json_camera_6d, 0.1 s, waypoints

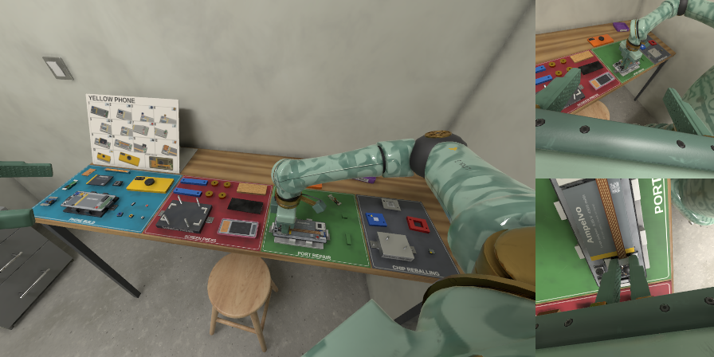R 54 148 618, 0 75 67, -16 66 -74, 13. L -322 17 275, 79 -2 61, 54 49 -68, 110. Base. Camera 568, 0 -74 -67
{"right": {"position": [0.054, 0.148, 0.618], "rotation": [0.987, 0.102, -0.122, -0.159, 0.658, -0.736], "gripper": 0.013}, "left": {"position": [-0.322, 0.017, 0.275], "rotation": [0.286, -0.869, -0.404, 0.540, 0.494, -0.682], "gripper": 0.110}, "base": [0.000, 0.000, 0.000]}

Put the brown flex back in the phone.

{"right": {"position": [0.055, 0.149, 0.619], "rotation": [0.989, 0.096, -0.116, -0.150, 0.659, -0.737], "gripper": 0.000}, "left": {"position": [-0.322, 0.017, 0.275], "rotation": [0.282, -0.869, -0.406, 0.540, 0.494, -0.681], "gripper": 0.110}, "base": [0.000, 0.000, 0.000]}
